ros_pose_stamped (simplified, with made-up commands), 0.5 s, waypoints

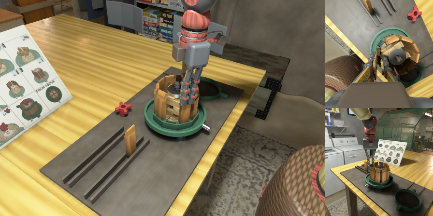R 485 85 164, 2 0 -100, 88 -47 2, 9. Camera 196 548 558, 49 -60 -63, -76 -64 2
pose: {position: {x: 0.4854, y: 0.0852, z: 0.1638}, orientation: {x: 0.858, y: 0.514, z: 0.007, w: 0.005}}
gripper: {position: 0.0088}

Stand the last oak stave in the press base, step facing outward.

pose: {position: {x: 0.4858, y: 0.0854, z: 0.1636}, orientation: {x: 0.858, y: 0.514, z: 0.004, w: 0.004}}
gripper: {position: 0.0220}
